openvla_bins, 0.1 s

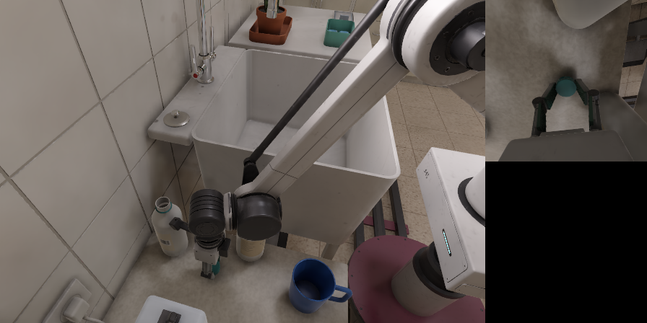R -80 281 730, -3 71 70, 26 -67 69, 38. Camera 735, 3 -71 -70

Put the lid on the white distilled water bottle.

129 115 115 128 122 122 41
